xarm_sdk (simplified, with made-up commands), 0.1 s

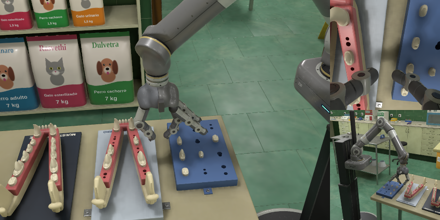R 580 -65 1058, 0 0 -100, -100 9 0, 22, tips 0 -23 176, 30 121 160, 0 22 179, -30 124 158. Base. Camera 762 763 1754, -19 -79 -59, -97 25 -2
arm.set_servo_cartesian([579.8, -65.0, 1057.7, 179.9, 0.2, -95.1])
arm.set_gripper_position(121)
arm.move_thumb(0.0, -23.2, 176.3)
arm.move_index(30.3, 120.8, 160.4)
arm.move_middle(0.0, 21.7, 178.5)
arm.move_ring(-30.3, 124.1, 157.6)
base.move(0.0, 0.0, 0.0)

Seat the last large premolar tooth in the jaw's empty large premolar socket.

arm.set_servo_cartesian([538.0, -50.2, 1036.5, 179.9, 0.1, -97.8])
arm.set_gripper_position(120)
arm.move_thumb(0.0, -23.4, 176.2)
arm.move_index(30.3, 125.3, 156.5)
arm.move_middle(0.0, 21.2, 178.6)
arm.move_ring(-30.3, 125.1, 156.4)
base.move(-0.1, 0.0, 0.0)
